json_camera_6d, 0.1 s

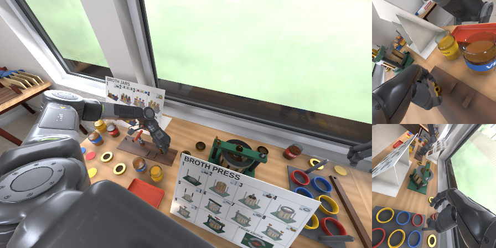R 553 129 412, 0 67 75, -77 -48 42, 31, tips 15 23 124, 23 69 125, 7 70 125, -10 40 66, -21 39 59. L -135 146 744, 0 67 75, -72 -52 46, 24, tips 15 -19 125, 15 -73 125, 6 -43 72, -10 -40 63, -21 -39 57. Base. Head 27 48. Camera 687, 0 -67 -75
{"right": {"position": [0.553, 0.129, 0.412], "rotation": [-0.636, 0.575, -0.514, -0.771, -0.476, 0.422], "gripper": 0.031, "thumb": [0.015, 0.023, 0.124], "index": [0.023, 0.069, 0.125], "middle": [0.007, 0.070, 0.125], "ring": [-0.010, 0.040, 0.066], "little": [-0.021, 0.039, 0.059]}, "left": {"position": [-0.135, 0.146, 0.744], "rotation": [-0.689, 0.539, -0.484, -0.724, -0.515, 0.458], "gripper": 0.024, "thumb": [0.015, -0.019, 0.125], "index": [0.015, -0.073, 0.125], "middle": [0.006, -0.043, 0.072], "ring": [-0.010, -0.040, 0.063], "little": [-0.021, -0.039, 0.057]}, "base": [0.000, 0.000, 0.000], "head": [0.474, 0.839]}

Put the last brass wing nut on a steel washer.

{"right": {"position": [0.553, 0.129, 0.411], "rotation": [-0.636, 0.575, -0.514, -0.771, -0.477, 0.422], "gripper": 0.031, "thumb": [0.015, 0.023, 0.124], "index": [0.023, 0.069, 0.125], "middle": [0.007, 0.070, 0.125], "ring": [-0.010, 0.040, 0.066], "little": [-0.021, 0.039, 0.059]}, "left": {"position": [-0.122, 0.129, 0.720], "rotation": [-0.640, 0.575, -0.510, -0.768, -0.474, 0.430], "gripper": 0.010, "thumb": [0.016, -0.029, 0.123], "index": [0.016, -0.063, 0.123], "middle": [0.006, -0.043, 0.069], "ring": [-0.010, -0.040, 0.060], "little": [-0.020, -0.040, 0.054]}, "base": [0.000, 0.000, 0.000], "head": [0.473, 0.839]}
